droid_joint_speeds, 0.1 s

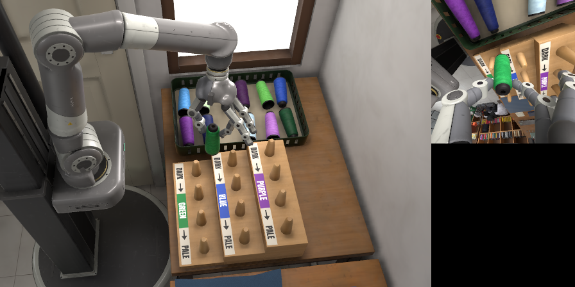R joints -19 2 -4 112 -43 91 14, 448 26 208, -9 -29 -95, 93 -37 3, 36, tips 0 -32 176, 30 113 166, 0 28 178, -30 113 166. Torso joints 580. Base. Camera 360 -745 1243, 7 57 -82, 99 -11 1

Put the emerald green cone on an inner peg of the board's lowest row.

[0.32, -0.21, -0.29, 0.22, -0.02, 0.06, -0.06, 0.86, 0.000, 0.000, 0.000, 0.000, 0.000, 0.000, 0.000, 0.000, 0.000, 0.000, 0.000, 0.000, 0.000, 0.000, 0.000, 0.00]
